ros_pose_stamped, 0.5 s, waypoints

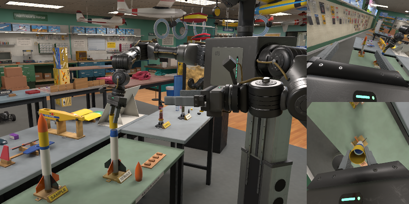R 551 -309 308, 24 9 -97, 33 -95 -1, 39. L 482 313 537, 74 -67 -7, -67 -74 -4, 110. Base. Camera 747 910 668, -31 -93 -22, -95 32 0
right_pose: {position: {x: 0.5509, y: -0.3091, z: 0.3076}, orientation: {x: -0.978, y: -0.164, z: -0.128, w: 0.025}}
right_gripper: {position: 0.0385}
left_pose: {position: {x: 0.4824, y: 0.3133, z: 0.5370}, orientation: {x: 0.678, y: -0.276, z: 0.640, w: 0.234}}
left_gripper: {position: 0.1100}
base: {forward: 0.0000, left: 0.0000, turn_left: 0.000}

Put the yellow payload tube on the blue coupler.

right_pose: {position: {x: 0.5501, y: -0.3096, z: 0.3067}, orientation: {x: -0.978, y: -0.164, z: -0.128, w: 0.025}}
right_gripper: {position: 0.0371}
left_pose: {position: {x: 0.4817, y: 0.3129, z: 0.5374}, orientation: {x: 0.677, y: -0.276, z: 0.641, w: 0.234}}
